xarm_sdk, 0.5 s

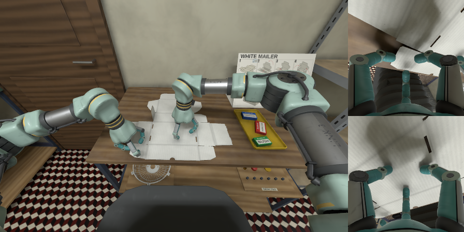R 514 -33 14, 0 0 -100, -87 -49 0, 66, tips 0 -40 143, 36 21 143, -35 21 143. L 413 160 18, 0 -27 -96, 86 -49 13, 43, tips 0 28 133, 28 -16 134, -24 -14 132. Base. Head 1 42. Camera 106 1 474, 75 1 -67, 1 -100 0
right.set_servo_cartesian([513.6, -32.5, 13.9, -179.9, 0.1, -60.6])
right.set_gripper_position(395)
right.move_thumb(0.0, -40.5, 143.2)
right.move_index(35.6, 21.0, 142.8)
right.move_middle(-35.4, 20.9, 142.9)
left.set_servo_cartesian([412.5, 159.7, 18.5, 172.1, 13.6, 58.7])
left.set_gripper_position(254)
left.move_thumb(0.0, 27.7, 132.9)
left.move_index(28.1, -15.9, 133.7)
left.move_middle(-24.1, -13.8, 132.3)
base.move(0.0, 0.0, 0.0)
head.move(0.6, 41.6)

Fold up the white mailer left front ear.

right.set_servo_cartesian([512.8, -31.7, -2.5, -179.8, 0.2, -60.6])
right.set_gripper_position(412)
right.move_thumb(0.0, -40.7, 143.0)
right.move_index(33.7, 19.5, 144.7)
right.move_middle(-42.1, 19.3, 145.2)
left.set_servo_cartesian([413.1, 141.4, 58.1, 161.1, 29.4, 54.7])
left.set_gripper_position(224)
left.move_index(20.9, -13.2, 131.7)
left.move_middle(-24.4, -13.9, 132.5)
base.move(0.0, -0.1, 0.0)
